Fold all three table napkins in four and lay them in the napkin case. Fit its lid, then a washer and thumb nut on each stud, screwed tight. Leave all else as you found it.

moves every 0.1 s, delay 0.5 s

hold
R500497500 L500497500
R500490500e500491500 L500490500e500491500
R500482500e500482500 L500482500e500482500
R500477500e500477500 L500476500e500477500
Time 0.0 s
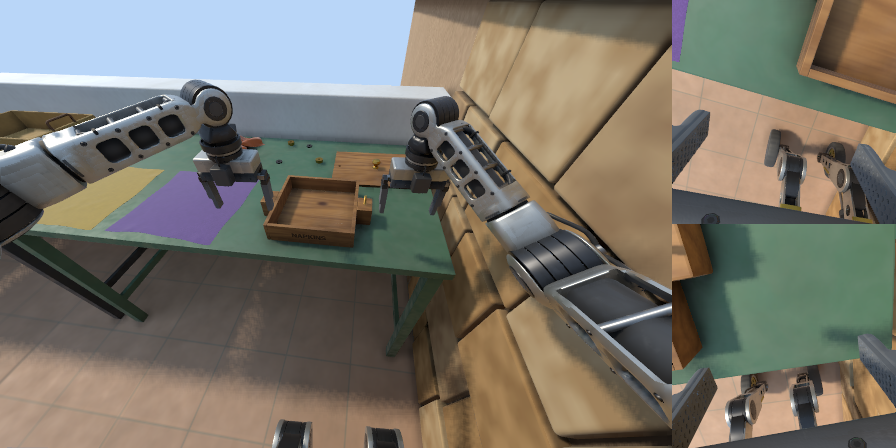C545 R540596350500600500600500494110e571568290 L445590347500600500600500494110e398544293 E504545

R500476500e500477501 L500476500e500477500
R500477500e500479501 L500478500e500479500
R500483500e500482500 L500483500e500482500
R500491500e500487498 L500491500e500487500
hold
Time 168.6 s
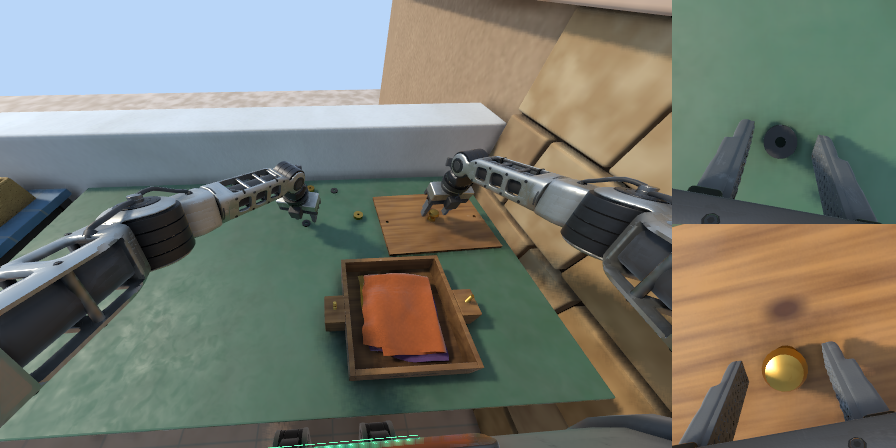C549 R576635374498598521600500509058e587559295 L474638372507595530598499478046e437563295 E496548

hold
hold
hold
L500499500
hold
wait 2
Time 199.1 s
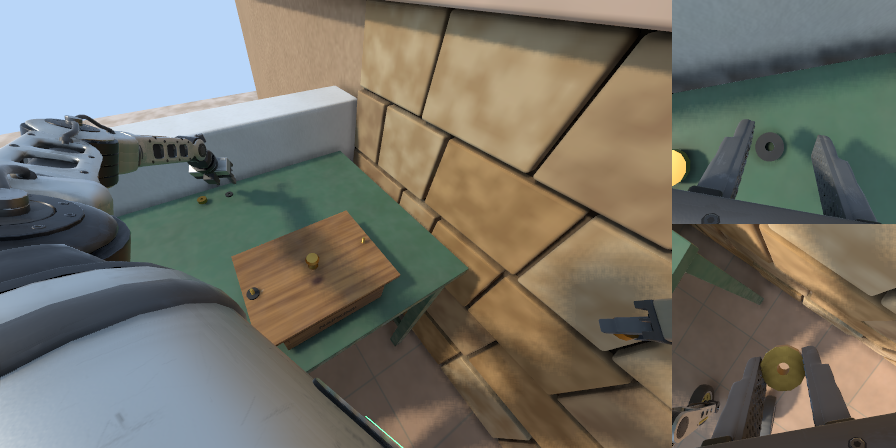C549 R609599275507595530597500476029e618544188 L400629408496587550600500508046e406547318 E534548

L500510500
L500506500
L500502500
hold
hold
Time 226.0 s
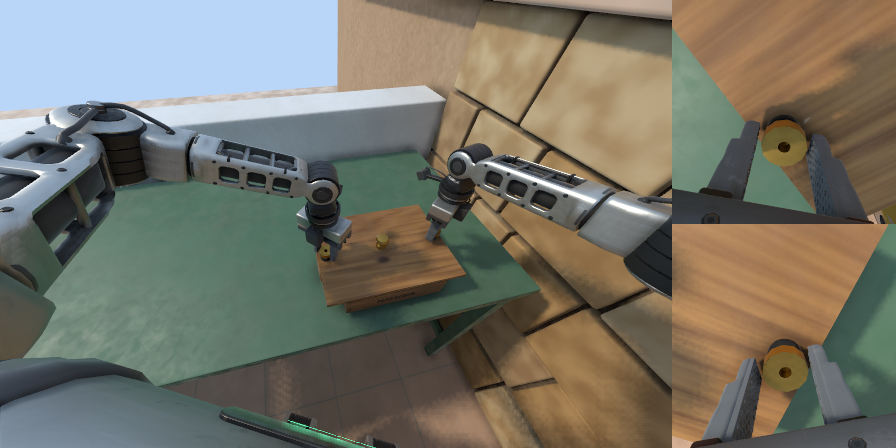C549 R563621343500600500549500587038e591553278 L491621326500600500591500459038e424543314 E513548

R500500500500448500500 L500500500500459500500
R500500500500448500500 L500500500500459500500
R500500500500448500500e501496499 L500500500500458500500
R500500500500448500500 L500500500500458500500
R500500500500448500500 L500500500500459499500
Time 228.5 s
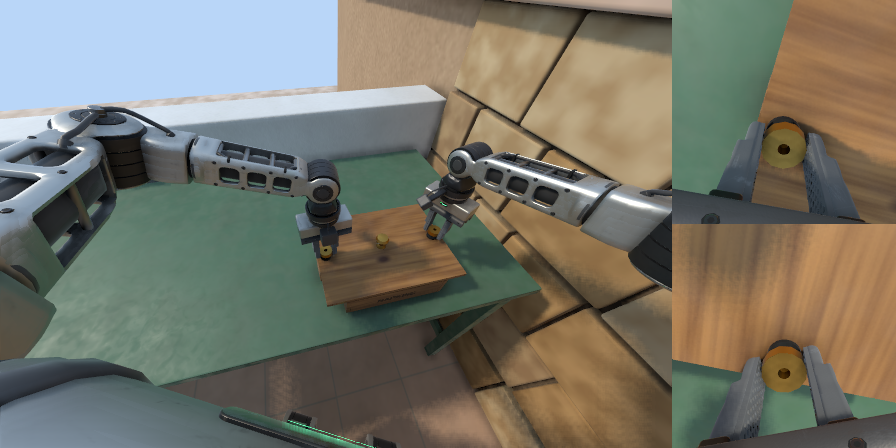C549 R562620343500600500456500590031e591552278 L491620327500600500600500508031e424543314 E513548

R500500500500559500500 L500500500500559500500e502494501
R500500500500559500500 L500500500500559500500
R499500500500560500500 L500500500500559500500
R499500500500560500500e499502500 L500500500500559500500
R499500500500559500500 L500500501500559500500
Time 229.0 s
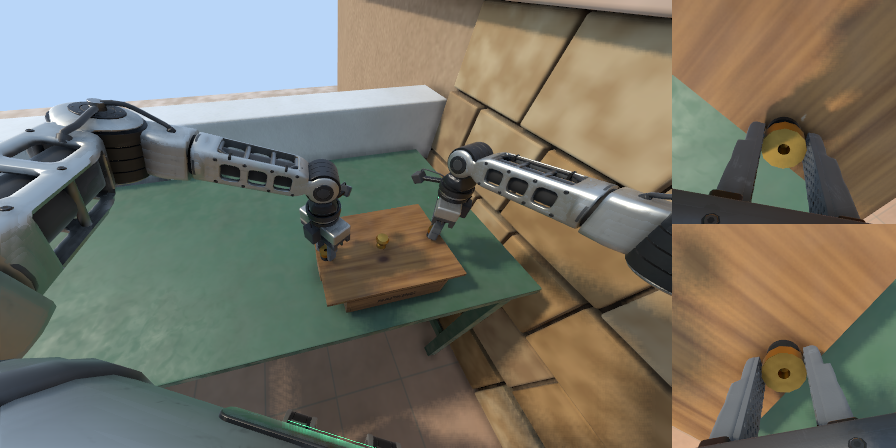C549 R563620343500600500552500585031e591552278 L491620327500600500560500420031e425541314 E513548

R499500500500559500500 L500500501500560500500e503496501
R499500500500559500500 L500500501500560500500
R499500500500559500500e499503500 L500500501500559500500
R499500500500559500500 L500500501500559500500
R499500500500559501500 L500500501500559500500e503494501
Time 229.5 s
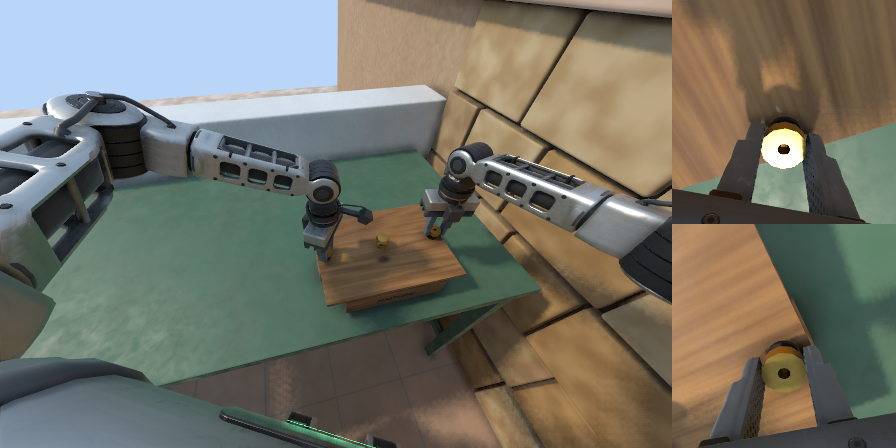C549 R563621343500600500598500479031e591554277 L491621326500600500446500416031e425539314 E513548

R499500500500559501500 L500500501500559500500
R499500500500559500500e499503500 L500500501500559500500
R499500500500559500500 L500500501500559500500
R499500501500555501500 L500500501500555500500
R499500501500535500500 L500500501500534499500
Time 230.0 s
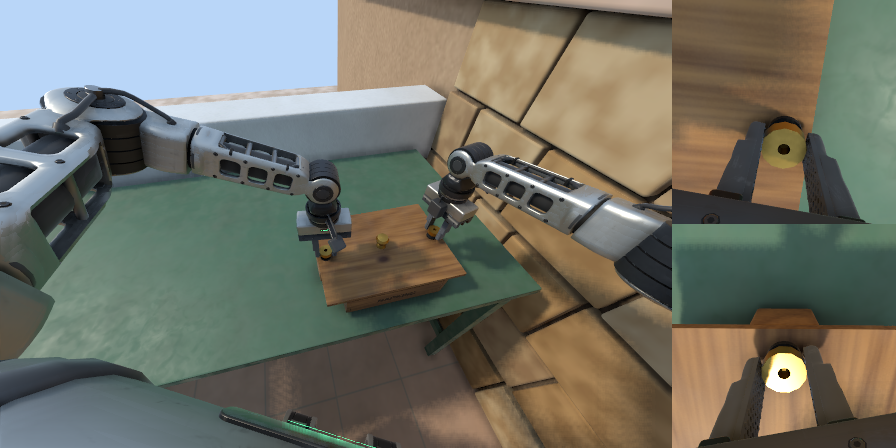C549 R563621343500600500534500406031e591556277 L491621327500600500400500502031e426538315 E513548

L500500501500512499500e500498500
R499500501500502501500
hold
R499500501500500500510 L500500501500500500510
R499500501500499500507 L500500501500500500508
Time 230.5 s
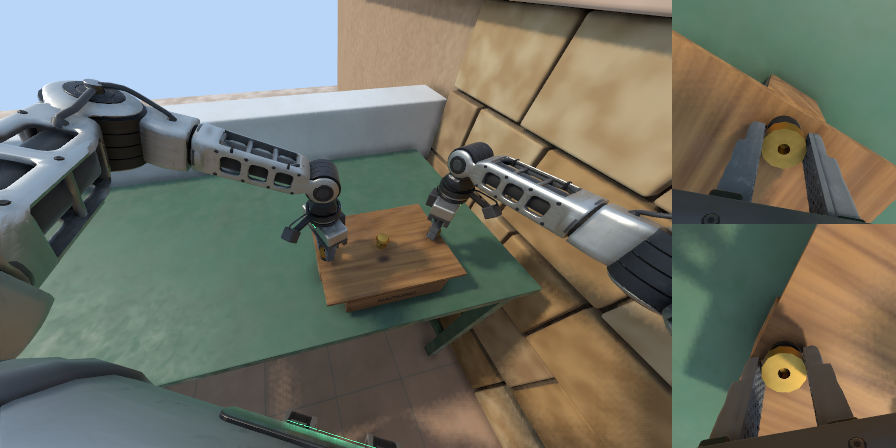C549 R563620343500600500428500431031e590559277 L491620327500600500461500592031e426536315 E513548

hold
hold
R501500499500496501500 L500500499500495500500
R500500500500476500500 L500500499500475500500
R500501500500453500500e502494501 L500500499500453500500e500501500
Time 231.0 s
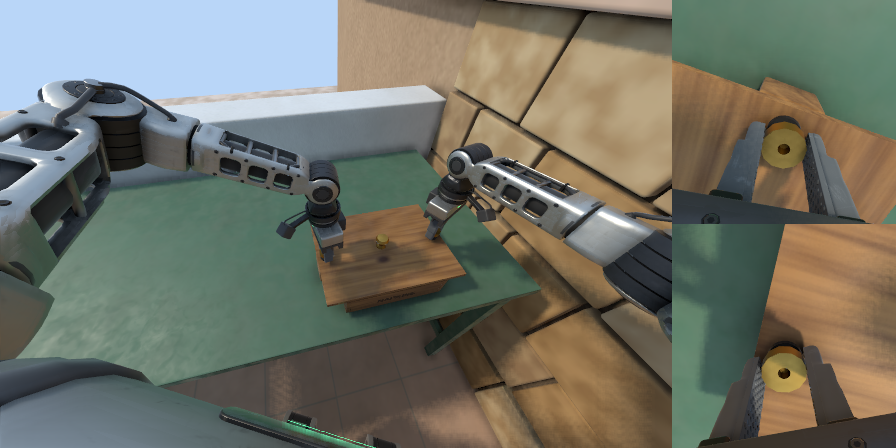C549 R562621343500600500424500434040e589559277 L491621327500600500465500594040e426536315 E513548

R500500500500443500500 L500501500500443500500
R501500500500442500500 L500500500500441500500
R500500500500441500500 L500500500500441500500e500500500
R500500500500441500500 L500500500500441500500
R500500500500441500500e501495501 L500500500500441500500
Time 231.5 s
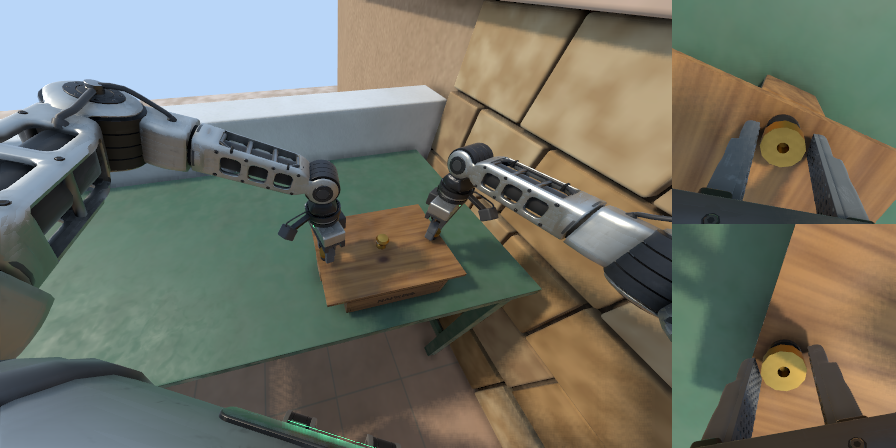C549 R562621343500600500444500417038e590558277 L491621327500600500442500582039e426536315 E513548

R500500500500441500500 L500500500500441500500
R500499500500441500500 L500500500500441500500
R500500500500442500500 L500500500500441500500e500501500
R500500500500442500500e501495501 L500500500500441500500
R500500500500441500500 L500500500500441500500
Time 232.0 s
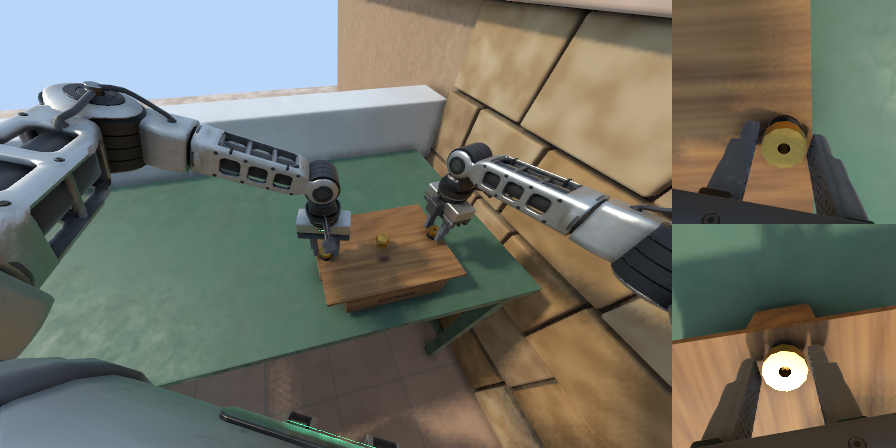C549 R562621343500600500549500413038e590556277 L491621327500600500401500484039e426537315 E513548

R500500500500441500500 L500500500500441500500
R500500500500441500500 L500500500500441500500
R500500500500441500500e500495501 L500500500500441500500e498503500
R500500500500441500500 L500500500500441500500
R500500500500441500500 L500500500500441499500e500501500
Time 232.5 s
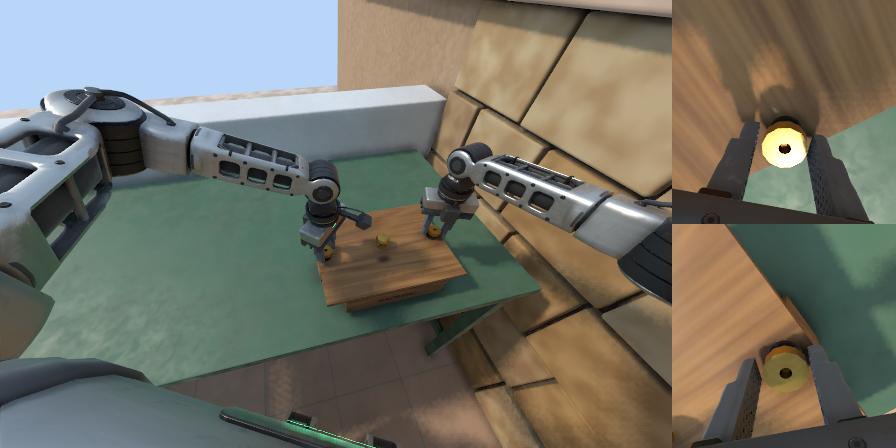C549 R562621343500600500600500505038e591554278 L491621327500600500471500404039e425539314 E513548

R500500500500441500500 L500501500500441499500
R500500500500441500500e500495501 L500500500500441500500
R500500500500442500500 L500500500500441500500
R500500501501442500500 L500500500500441500500
R500501500500441500500 L500500500500441500500
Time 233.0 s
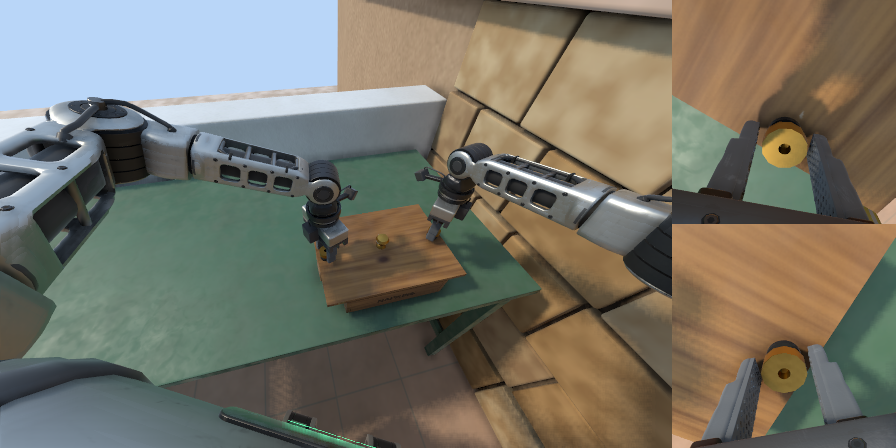C549 R562621343500600500539500592038e591553278 L491621327500600500573500432039e425541314 E513548

R500500500500441500500 L500500500500441500500e498504499
R500500500500441500500 L500500500500441500500
R501500500500441500500e501495501 L500500500500441500500e498502498
R500500500500445500500 L500500500500445499500
R500499500501466500500 L500500500500466500500
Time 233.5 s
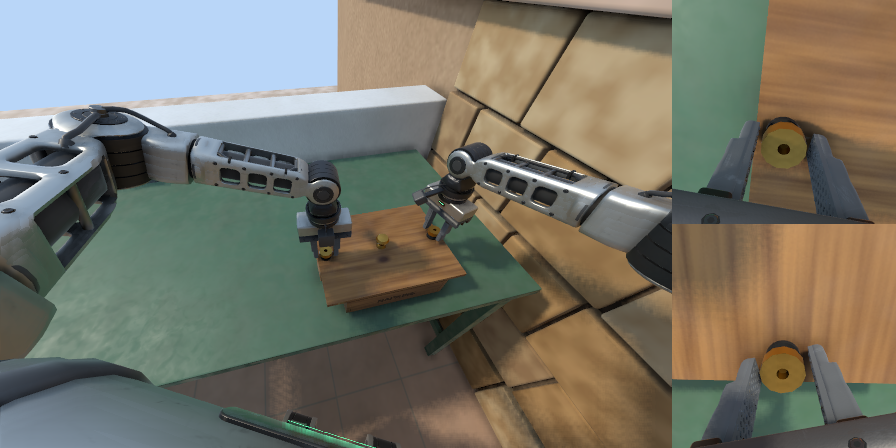C549 R562621343500600500435500576038e591551278 L491621327500600500594500535039e424544314 E513548

R500500500500488500500 L500500500500488500500
R500500500
L500500500
R500500500500501500462 L500500500500501500462
R500500500
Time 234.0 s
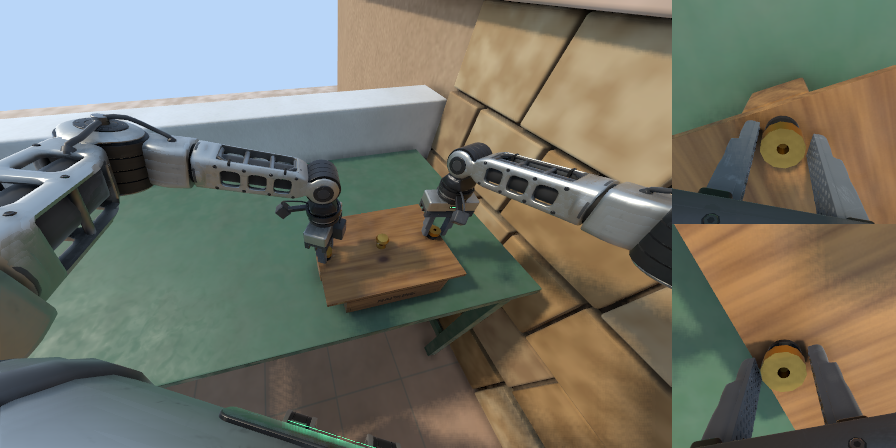C549 R562621343500600500402500482038e591550279 L491621327500600500516500599039e423546313 E513548

R498500500500504500500 L500500500500504500500
R498500500500524500500 L500500500500525500500
R498500500500546500500 L500500500500547500500e501495501
R498500500500557500500 L500500500500557500500
R498500500500560500500e501500499 L500500500500559500500e503493501
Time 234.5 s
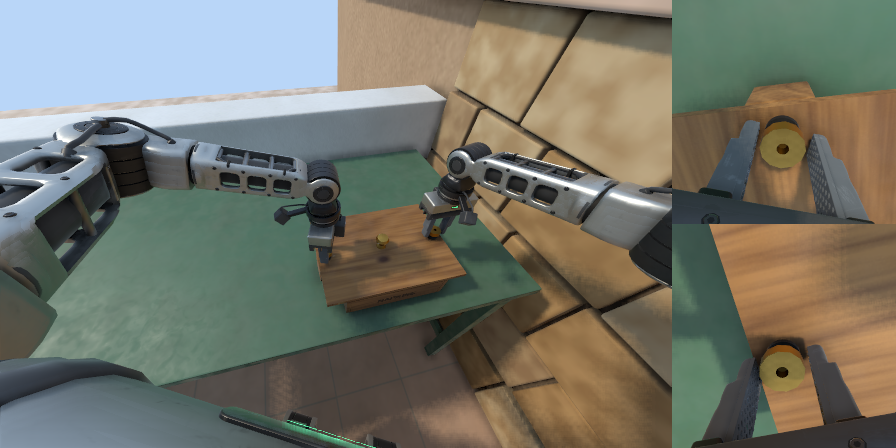C549 R563621343500600500402500479029e591550279 L491621327500600500512500599039e423546313 E513548

R498500500500560500500 L500500500500559500500
R498500500500559500500 L500500501500559500500
R498500500500559500500 L500500501500559500500e502496501
R498500500500560500500 L500500501500559500500
R498500500500560500500e500500500 L500500501500559500500e502494501
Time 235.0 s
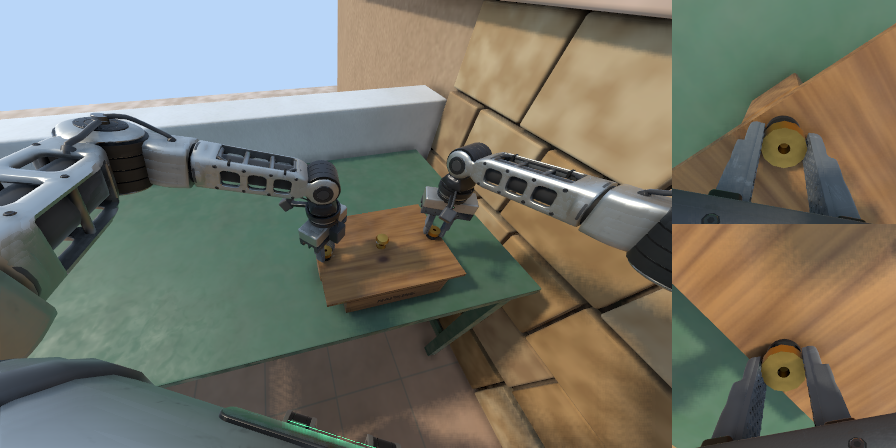C549 R563621343500600500411500545029e591551279 L491621327500600500573500568031e423544314 E513548

R498500501500559500500 L500500501500559500500
R498500501500559500500 L500500501500559500500
R498500501500559500500 L500500501500559500500e502495501
R498500501500560500500 L500500500500559500500
R498500501500560500500e499501500 L500500500500559500500
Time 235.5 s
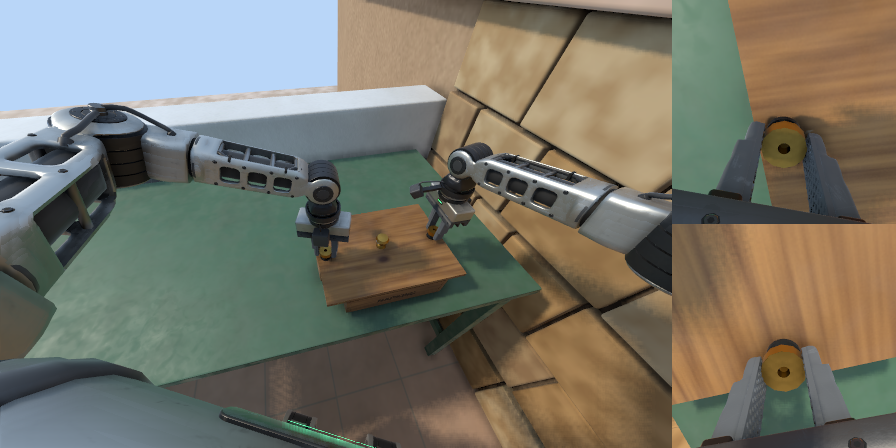C549 R563621343500600500502500600029e591552278 L491621327500600500593500464031e424541314 E513548

R498500501500559500500 L500500500500559500500
R498500501500559500500 L500500500500559500500e503496501
R498500501500560500500 L500500500500560500500
R498500501500560500500 L500500500500560500500
R498500501500559500500e498502501 L500500500500559500500e502496501
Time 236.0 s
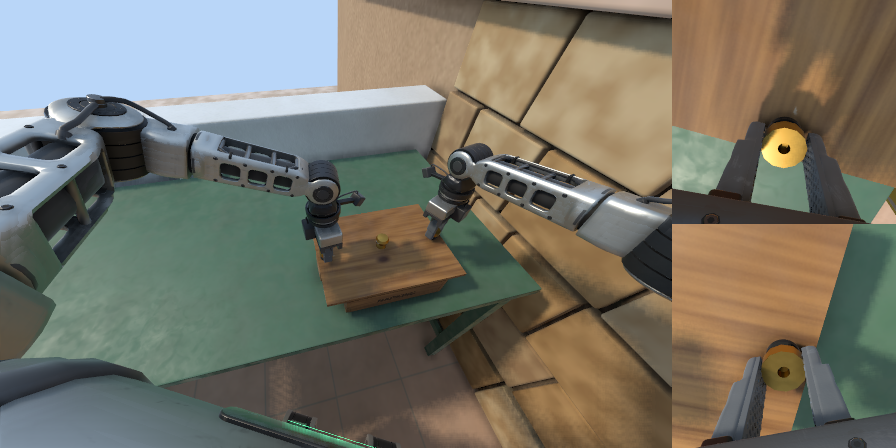C549 R563621343500600500590500543029e591554278 L491621327500600500509500400031e425540314 E513548

R499500501500559500500 L500500500500559500500
R499500501500559500500 L500500500500559500500
R499500501500560500500 L500500500500559500500e503497501
R499500501500560500500e498502500 L500500500500559500500
R499500501500559500500 L500500500500559500500
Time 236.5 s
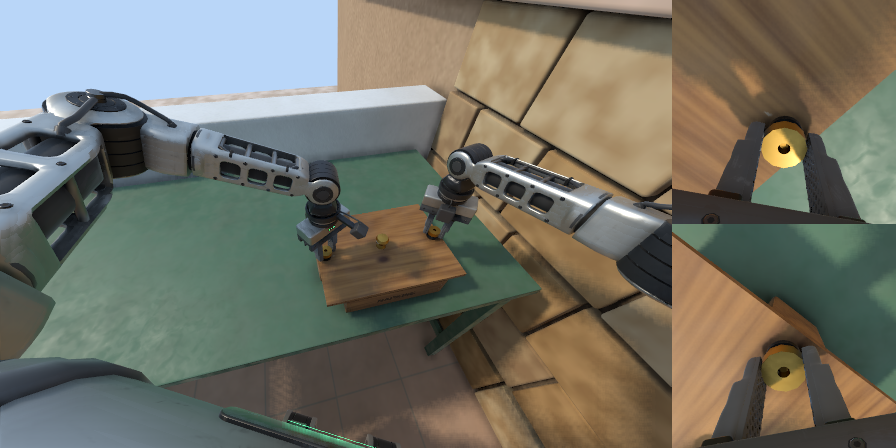C549 R562621343500600500578500438029e591555277 L491621327500600500414500448031e426538315 E513548

R499500501500559500500 L500500500500559500500
R499500500500555501500 L500500500500555500500
R499500500500534501500 L500500500500535500500
R499500500500512500500
hold
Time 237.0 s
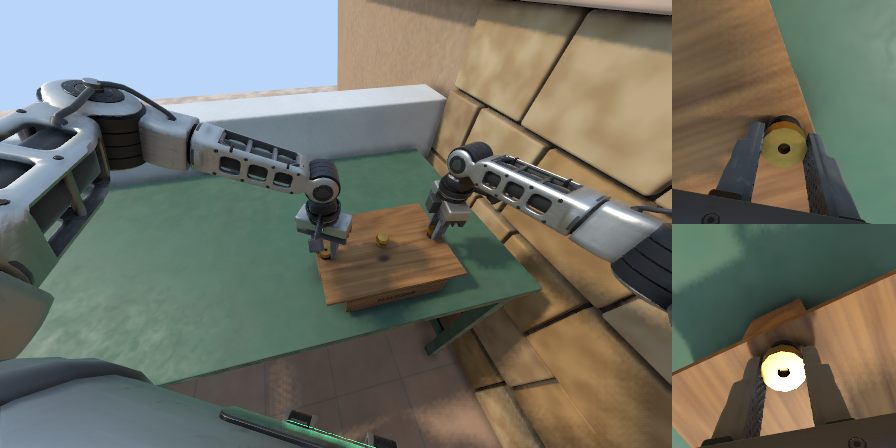C549 R562621343500600500479500402029e590557277 L491621327500600500416500554031e426536315 E513548

hold
R499500500500500500510 L500500500500500500510
R499500500500500500509 L500500500500500500507
hold
hold
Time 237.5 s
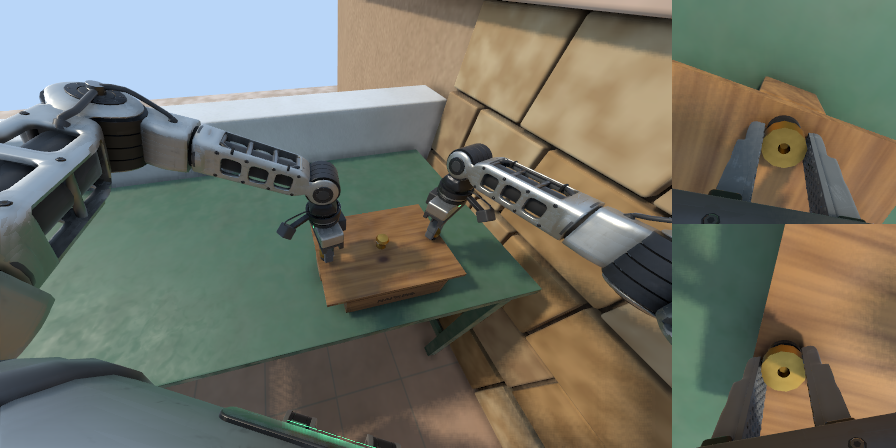C549 R562621343500600500425500434029e589559276 L491621327500600500465500594031e426536315 E513548

R500500500500496500500e501496501 L500500500500496500500
R500500500500475500500e502495501 L500500500500475500500e501498500
R501500500500453500500 L500500500500453500500
R501500500500444500500 L500500500500443500500
R500500500500442500500 L499500500500441500500e500501500
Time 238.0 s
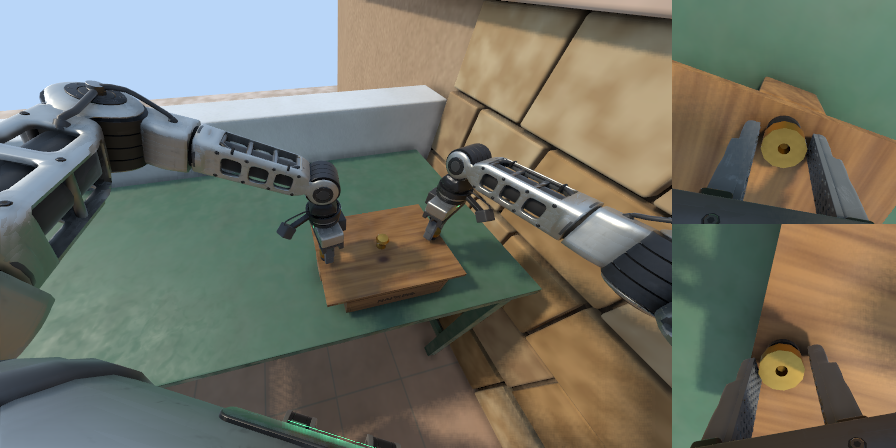C549 R562621343500600500425500434038e589559277 L491621327500600500465500594038e426536315 E513548

R500500500500441500500e501494502 L500500500500441500500
R500500500500441500500 L500500500500441500500
R500500500500441500500 L500500500500441500500
R500500500500441500500 L500500500500441500500
R500499501500441500500e501494501 L500500500500441500500
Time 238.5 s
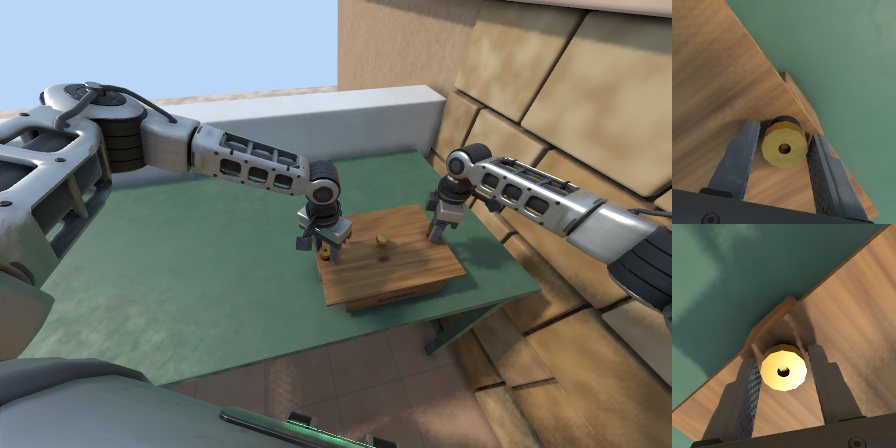C549 R562621343500600500495500400038e590557277 L491621327500600500408500539038e426536315 E513548

R500500500500441500500 L500500500500441500500
R500500500500441500500 L500500500500441500500e500500500
R500500500500442500500 L500500500500441500500
R500500500500442500500 L501500500500442500500
R500500500500441500500e500495502 L500500500500441500500
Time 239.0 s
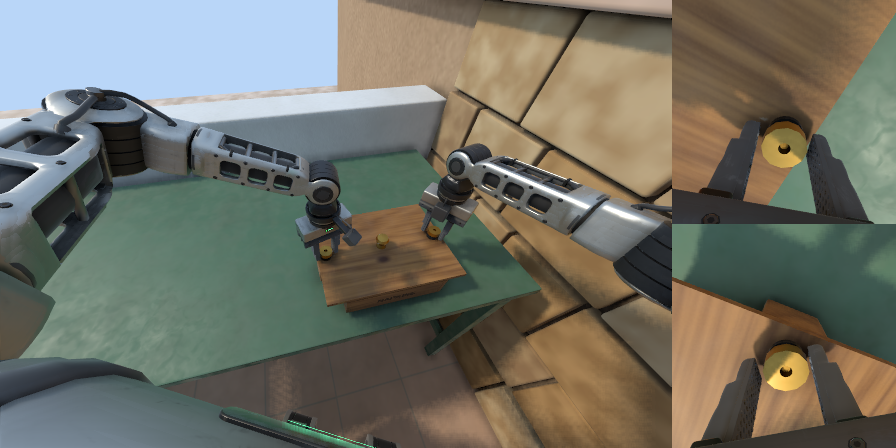C549 R562621343500600500587500452038e591555277 L491621327500600500424500435038e425538315 E513548

R500500500500441500500 L500500500500441500500e500501500
R500500500500441499500 L500500500500441500500
R500500500500441500500 L500500500500441500500
R500500500500441500500 L499500500500441500500
R500500500500441500500e501496500 L500500500500441499500e499503498
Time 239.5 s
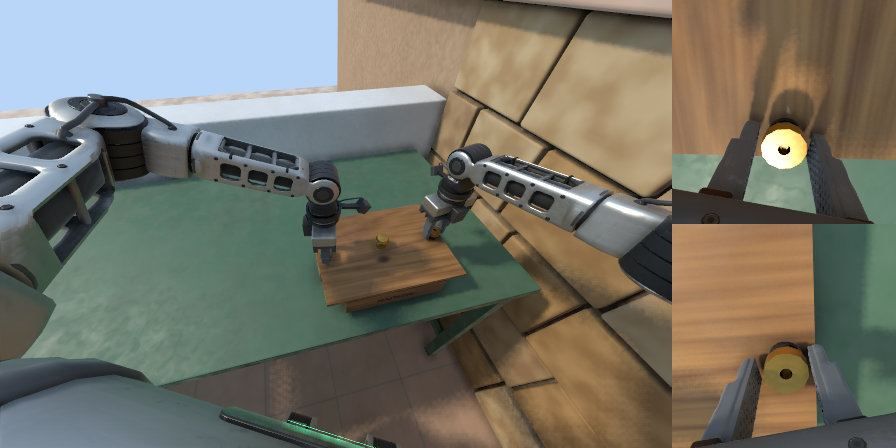C549 R562621343499600500582500557038e591553278 L491621327500600500525500403038e425540314 E513548

R500500500500441500500 L500500500500441499500
R500500500501442500500 L500500500500441500500
R500501500500442500500 L500501500500441500500e501503500
R501500500500441500500e500496501 L500500500500441500500
R500499500500441500500 L500499500500441500500
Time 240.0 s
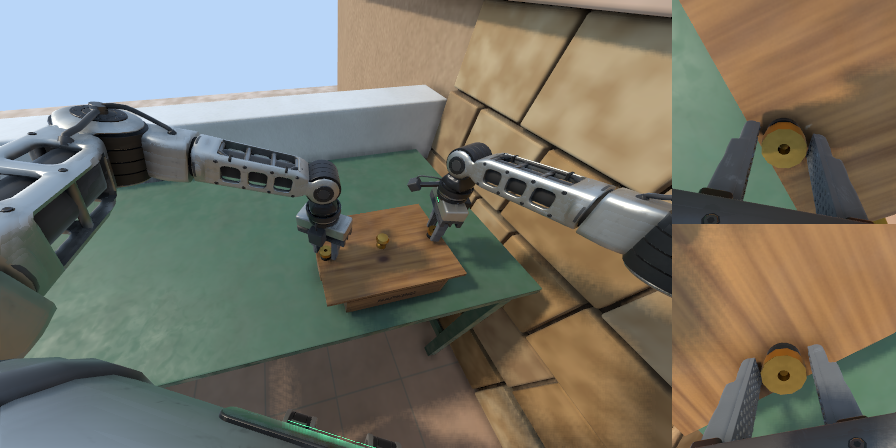C549 R562621343500600500485500599038e591552278 L491621327500600500598500480038e424542314 E513548

R500500500500441500500 L500500500500441500500
R500500500500445500500 L500501500500446500500
R500500500500466500500 L500500500500466500500
R500500500500488500500 L500500500500488500500
hold
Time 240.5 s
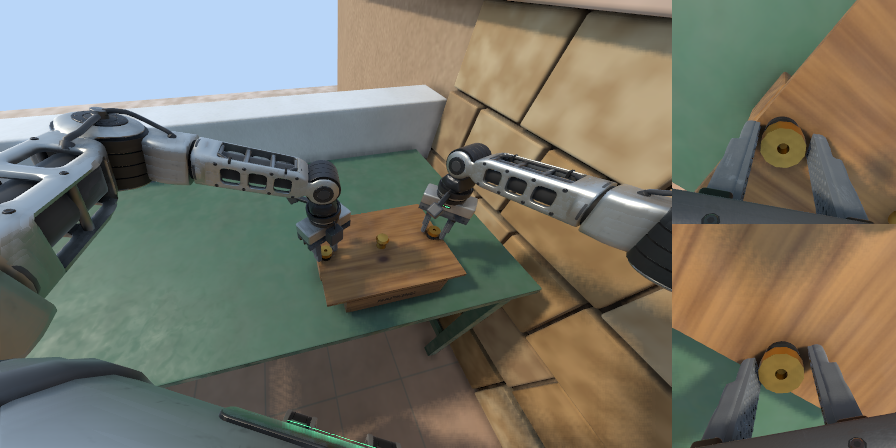C549 R562621343500600500405500531038e591551279 L491621327500600500561500579038e424544313 E513548

hold
R500500500500500500462 L500500500500500500462
hold
R499500500
hold
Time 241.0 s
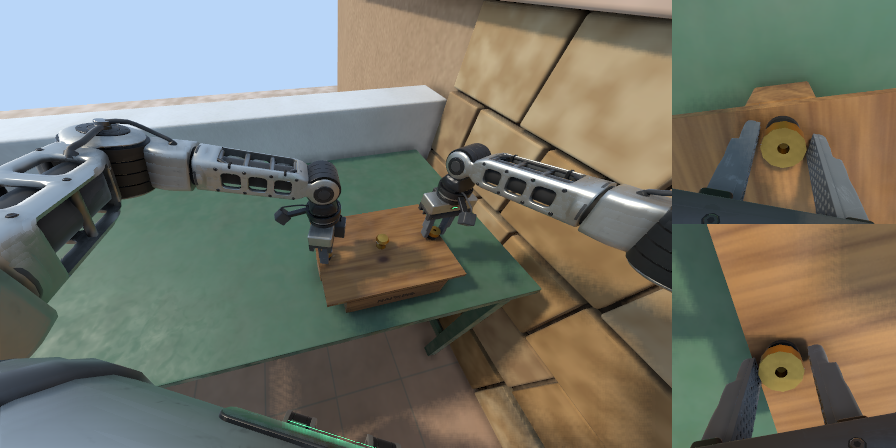C549 R562621343500600500402500478038e591551279 L491621327500600500513500599038e423547313 E513548

R499500500500504500500 L500500500500504500500
R499500500500525500500e501497500 L500500500500525500500e501495501
R499500500500547501500 L500500500500547500500
R499500500500557500500 L500500500500557500500
R499500500500559500500 L500500500500559500500e501494501
R498500500500559500500 L500500500500559500500
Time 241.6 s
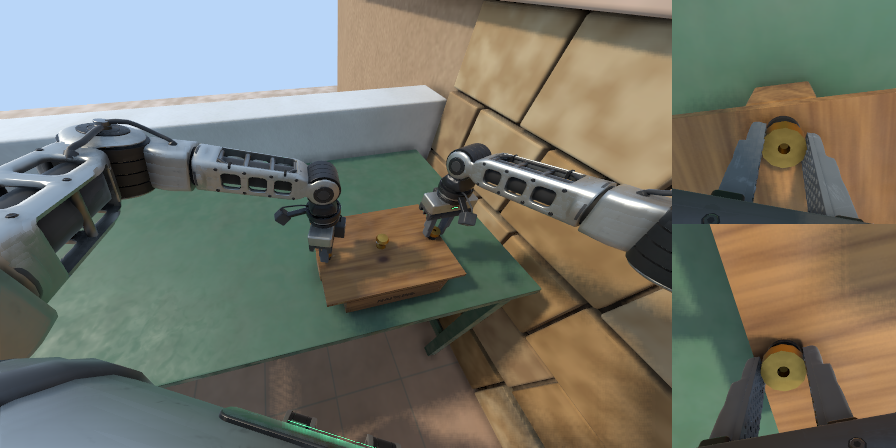C549 R562621343500600500402500479031e591551279 L491621327500600500514500599029e423547313 E513548

R498500500500559500500e500501499 L500500500500559500500
R498500500500559500500 L500500501500559500500
R498500500500559500500 L500500501500559500500e501494501
R498500501500559500500 L500500500500559500500
R498500501500559501500e500501499 L500500500500559500500
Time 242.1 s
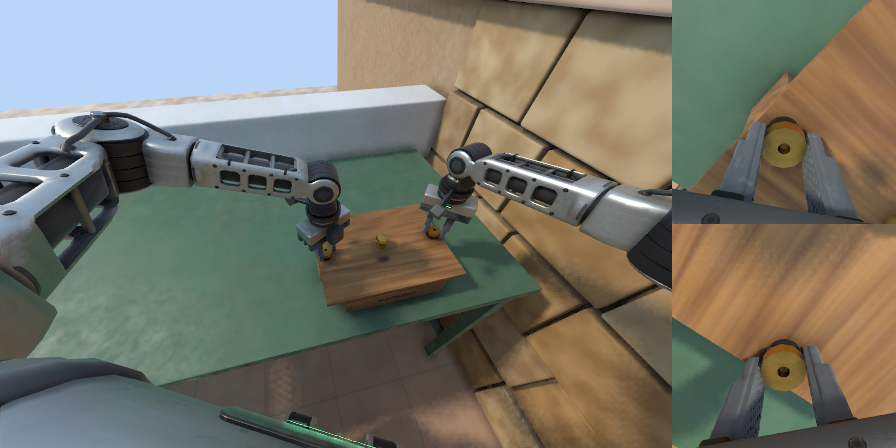C549 R563621343500600500424500565031e591551278 L491621327500600500587500550029e424544314 E513548

R498500501501559501500 L500500500500559500500
R498500501500559500500 L501500500500559500500e502495501
R498500502500559500500 L501500500500559500500
R498500502501559500500 L501500500500559500500
R498500502501559500500e500501500 L501500500500559500500e502495500
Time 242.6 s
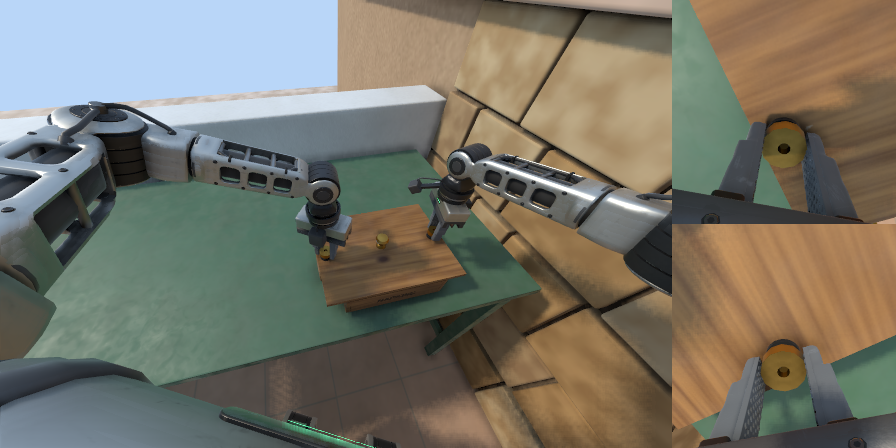C549 R563621343500600500524500597031e591552278 L491621327500600500583500444029e424541314 E513548

R498500502501559501500 L501500500500559500500
R499500502501559501500 L501500500500559500500
R499500502501559500500 L501500500500559500500e503495501
R499500502501559500500 L500500500500559500500
R499500502501559500500 L500500500500559500500
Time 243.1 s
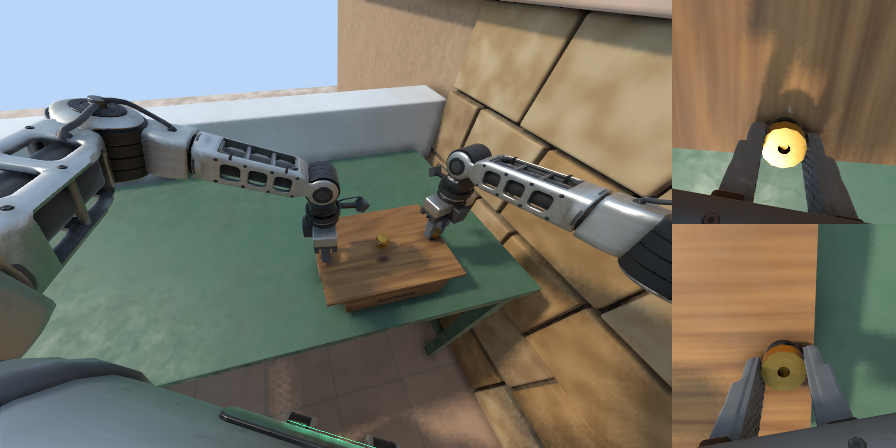C549 R563621343501600499598500521031e591554278 L491621327500600500487500401029e425539314 E513548

R499500502501559500500e500502499 L500500500500559500500
R500500501500559500500 L500500500500559500500
R500500501500559500500 L500500500500559500500e503495501
R500500501500559500500 L500500500500559500500
R500500501500559500500e499503499 L500500500500559500500
